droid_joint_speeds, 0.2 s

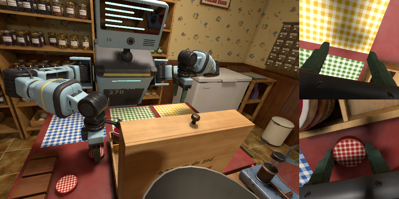R joints 134 37 -98 95 -81 88 -33, 549 -181 20, 0 0 -100, 100 1 0, 57. L joints 148 59 -84 127 -63 102 -17, 374 246 143, 0 -1 -100, 100 1 0, 70. Torso joints 311. Base. Camera 978 -168 468, -83 34 -45, 32 94 11

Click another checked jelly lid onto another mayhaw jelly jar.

[0.10, -0.01, 0.07, -0.03, 0.09, 0.12, -0.01, 0.58, 0.00, 0.00, 0.00, 0.00, 0.00, 0.00, 0.00, 0.36, 0.000, 0.000, 0.000, 0.00]
